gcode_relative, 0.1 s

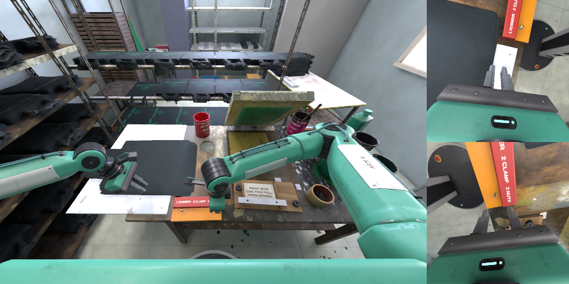R 350 -15 77, 0 -4 -100, 100 0 0, 42. L 403 276 107, 1 -41 -91, -100 -2 0, 14. Base. Head 0 45. Camera 136 1 625, 71 0 -71, 0 -100 0

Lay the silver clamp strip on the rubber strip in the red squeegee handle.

T1 G91 G1 X3.4 Y-23.3 Z3.4 A0.1 B0.0 C-0.8 S41.8
T2 G91 G1 X-0.1 Y0.3 Z-0.1 A0.0 B0.0 C0.0 S13.9
